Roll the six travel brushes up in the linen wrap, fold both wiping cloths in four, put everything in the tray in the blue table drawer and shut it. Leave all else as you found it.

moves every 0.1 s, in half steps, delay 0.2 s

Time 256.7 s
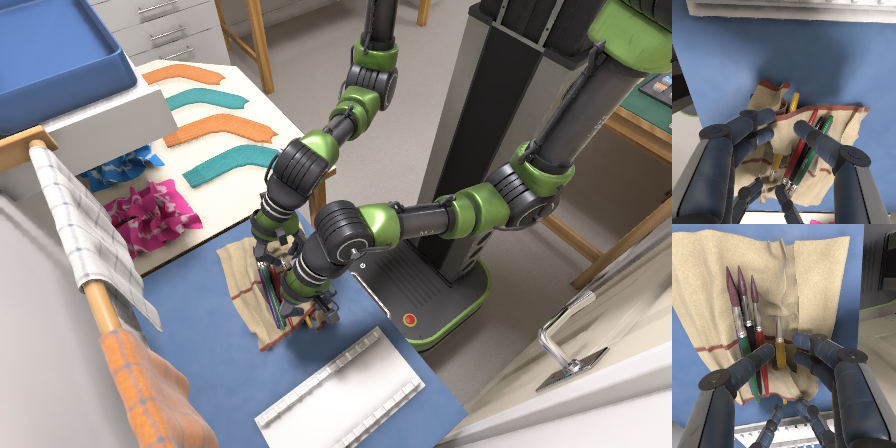C556 R469675349506600492590498544019t500481646i512517647m488517647e517633438 L481675322496600505416500446020t500519645i512482647m488482647e579634357

R503510485 L494510508500494500500
R504512488495502497500 L495514507502496501500
R503514492495502497500 L497516505
R502514497 L498518503
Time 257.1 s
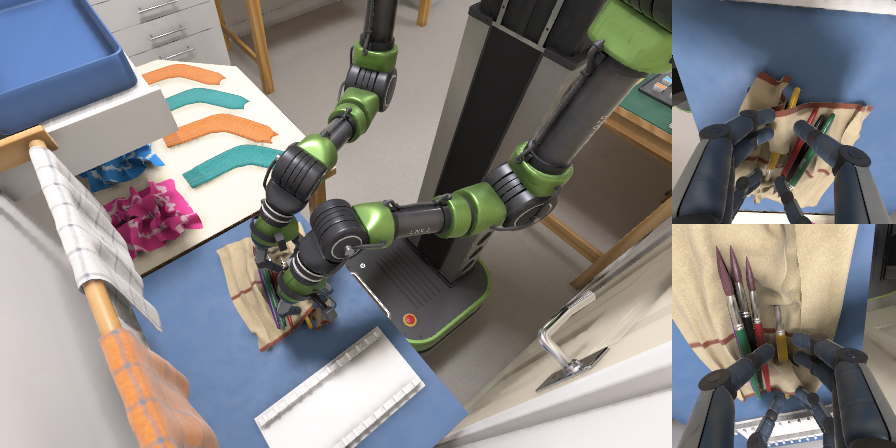C556 R469677346509599488591497542019t500481646i512517647m488517647e516633437 L480677324496600505418500443020t500519645i512482647m488482647e578634357

R501514498 L500520503
R500514500499500502500 L502518501
R502514501 L502518501
R502512501 L502514501
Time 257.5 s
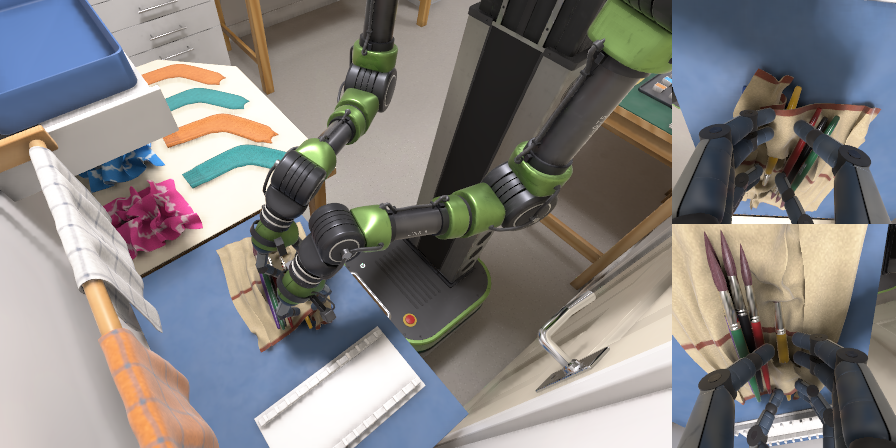C556 R470679344510598486591496541019t500481646i512517647m488517647e516633437 L479680324496600506418500442020t500519645i512482647m488482647e578634357

R502508501 L502510501
hold
hold
hold
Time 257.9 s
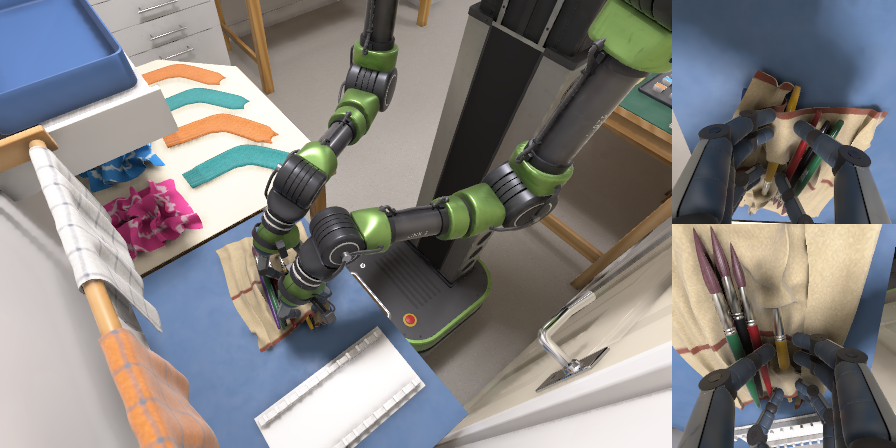C556 R470682344510598486591497541019t500482646i512517647m488517647e517633438 L479682324496600506418500442020t500519645i512483646m488482647e578634357

hold
Li500499502
Rt500502500i500498500m500498500 Li500498502
Rt500506500i500494500m500494500
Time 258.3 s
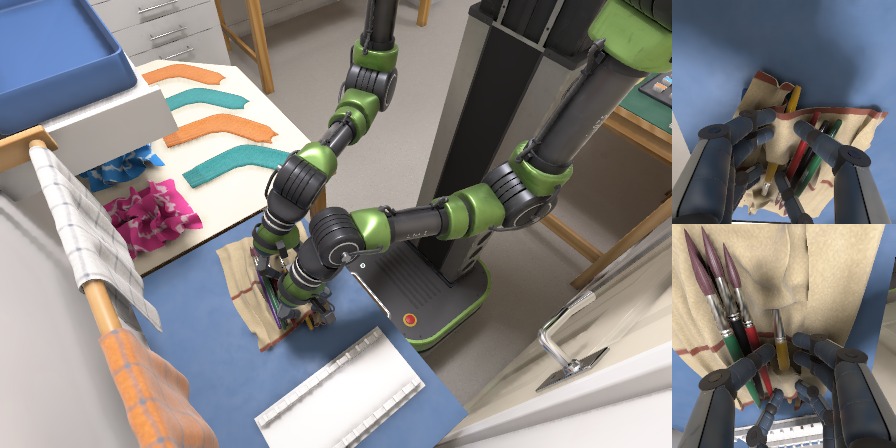C556 R470682344510598486591497541019t500482646i512517647m488517647e517633438 L479682324496600506418500442020t500519645i512483646m488482647e578634357

Li500498502
Rt500506500i500494500m500494500
Rt500501500i500494500m500494500
Rt500504499i500497499m500497499 Li500498502
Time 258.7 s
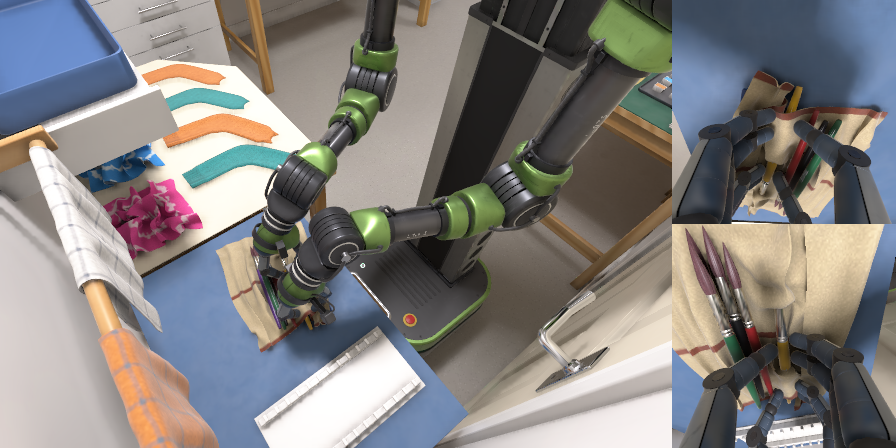C556 R470682344510598486591497541011t500486646i512513647m488513647e517633438 L479682324496600506418500442020t500519645i512483646m488482647e578634357

Rt500509496i500494497m500494497
Ri500494497
Rt500508497 Li500497503
hold
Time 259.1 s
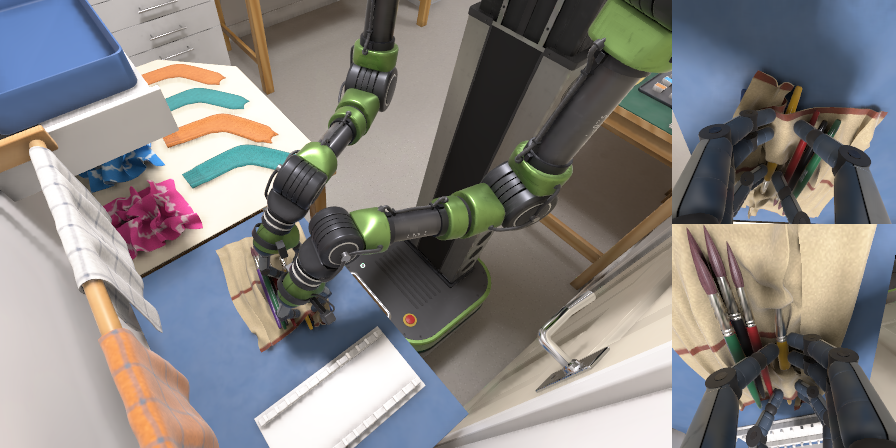C556 R470682344510598486591497541005t500488645i512511647m488510646e517633438 L479682324496600506418500442020t500519645i512483646m488482647e578634357

hold
hold
hold
hold
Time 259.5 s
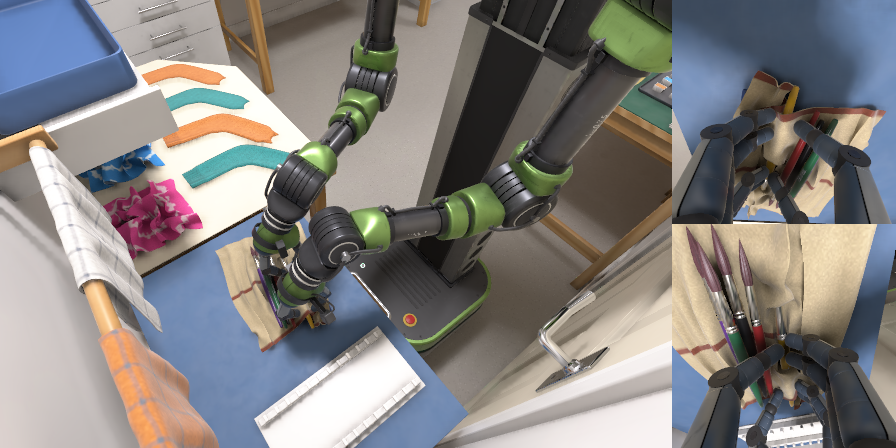C556 R470682344510598486591497541000t500492644i512510646m488508646e517633437 L479682324496600505418500442020t500519645i512483647m488482647e578634357

hold
hold
Li500496501
hold
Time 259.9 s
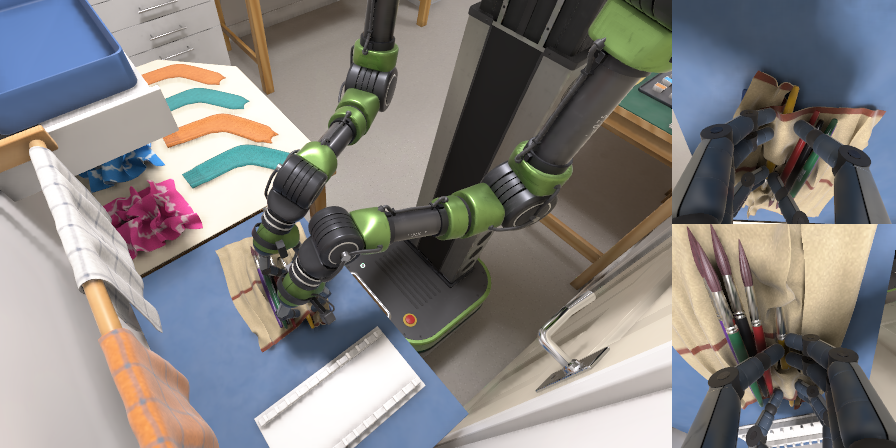C556 R470682344510598486591497541000t500492644i512509646m488508646e517633437 L479682324496600506418500442020t500519645i512483647m488482647e578634357

hold
hold
hold
hold
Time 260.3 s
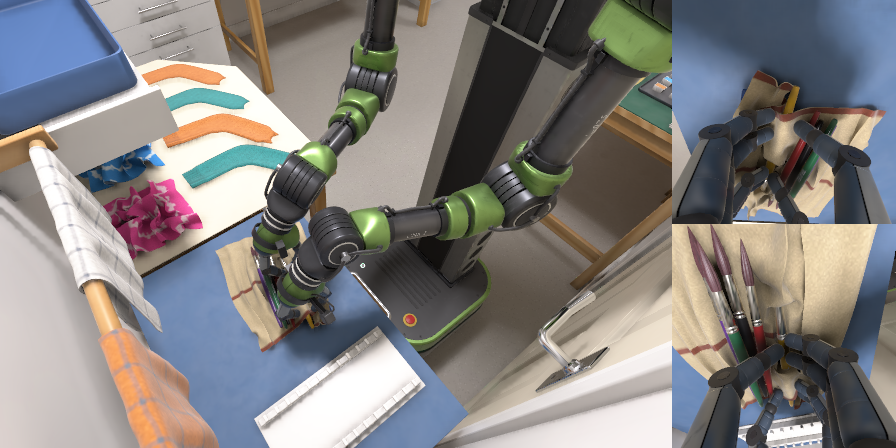C556 R470682344510598486591497541000t500492644i512509646m488508646e517633437 L479682324496600506418500442020t500519645i512482646m488482647e578634357

Li500497502
hold
hold
hold
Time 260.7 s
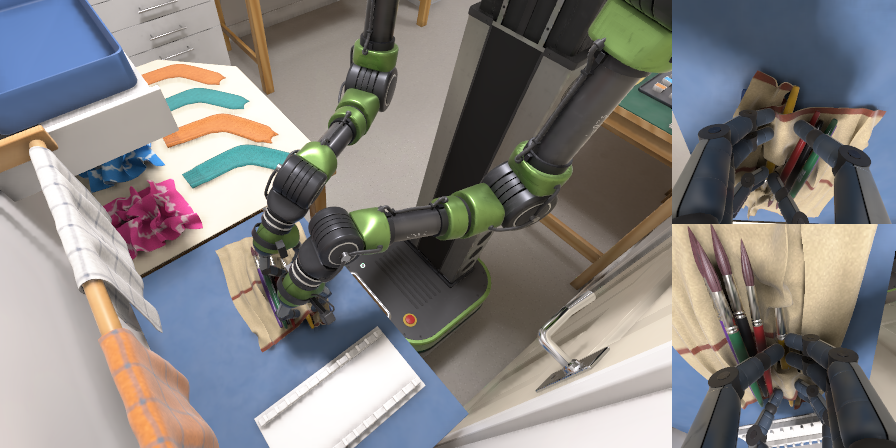C556 R470682344510598486591497541000t500492644i512509646m488508646e517633437 L479682324496600506418500442021t500519645i512482646m488482647e578634357

hold
Li500496503
hold
hold
